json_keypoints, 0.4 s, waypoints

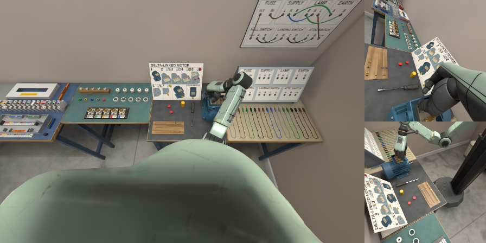R 666 10 235, 1 -1 -100, 44 90 0, 7, tips 19 38 149, 21 75 150, 8 53 90, -13 48 80. Base. Camera 92 20 914, 46 15 -88, 31 -95 0
{"arm": {"points": [664.2, 10.6, 355.1, 659.7, -2.1, 235.1, 671.4, 21.8, 235.1], "thumb": [19.2, 37.9, 148.8], "index": [20.8, 74.8, 150.1], "middle": [7.8, 52.5, 89.8], "ring": [-13.4, 48.5, 79.6]}, "base": [0.0, 0.0, 0.000]}

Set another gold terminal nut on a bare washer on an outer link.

{"arm": {"points": [571.5, 101.7, 288.6, 564.4, 90.6, 168.6, 579.4, 112.9, 168.6], "thumb": [19.4, 37.7, 148.8], "index": [20.5, 74.7, 150.1], "middle": [7.6, 52.3, 89.6], "ring": [-13.3, 48.6, 79.8]}, "base": [-0.2, 0.0, 0.000]}
